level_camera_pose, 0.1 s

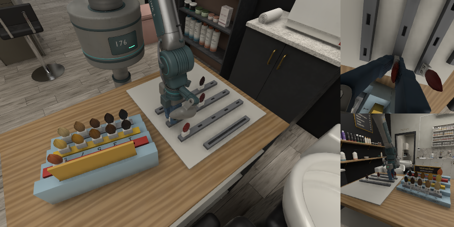R 20 512 412, 0 100 0, 58 0 -82, 11. Base. Camera 551, 1 76 65, 100 -2 0
R505628353500600500558500418011 B500500500

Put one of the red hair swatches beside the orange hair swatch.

R503621351500600500557500418008
